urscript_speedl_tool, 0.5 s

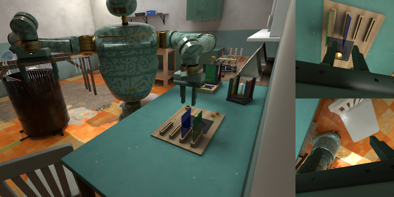R -465 184 686, 0 100 0, -98 0 -17, 110. L 150 298 619, 2 100 -1, -80 2 61, 34. Base. Camera 477, -2 41 91, 100 6 0

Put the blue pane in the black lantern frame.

speedl(in_tool([0.000, 0.000, 0.000, 0.00, 0.00, 0.00]), a=5) # right
rq_move(0) # right
speedl(in_tool([0.025, 0.003, 0.021, 0.01, -0.01, 0.00]), a=5) # left
rq_move(175) # left
set_base([0.000, 0.000, 0.000])
